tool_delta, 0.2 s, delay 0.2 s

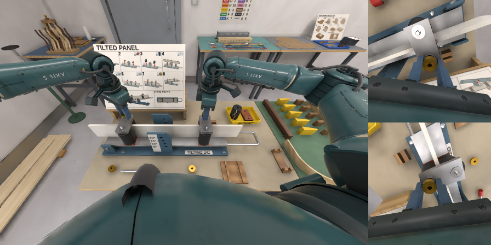R 91 366 367, 0 100 0, -18 0 -98, 28. L -250 367 369, 1 100 0, -84 0 55, 28. Base. Head -15 49. Camera 548, 0 75 66, 100 0 0

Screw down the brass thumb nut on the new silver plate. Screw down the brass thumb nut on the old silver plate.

R498500501500499610490 L501501500499500611490 B500500500
